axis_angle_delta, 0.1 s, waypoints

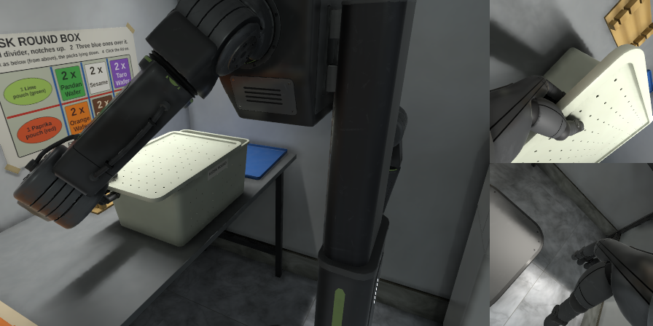R -40 -270 572, -21 0 -98, 98 0 -21, 81, tips 13 -10 103, 18 89 104, 3 90 105, -11 90 102, -24 88 86. L 511 92 921, 0 -100 10, -5 10 99, 4, tips 13 -30 105, 18 -47 106, 3 -47 105, -11 -46 102, -23 -44 91. Base. Camera -200 615 1317, 46 -79 -41, -87 -49 -3

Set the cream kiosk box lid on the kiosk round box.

right position: -0.1 0.0 0.0; rotation: 0.86 -0.49 0.16 0.1; thumb: 0.0 0.0 0.0; index: 0.0 0.0 0.0; middle: 0.0 0.0 0.0; ring: 0.0 0.0 0.0; little: 0.0 0.0 0.0
left position: 0.0 0.0 0.0; gripper: 3.6; thumb: 0.0 1.5 0.0; index: 0.0 -1.7 0.0; middle: 0.0 -1.7 0.0; ring: 0.1 -1.7 0.0; little: 0.0 -2.1 0.1
base: 0.0 0.0 0.0
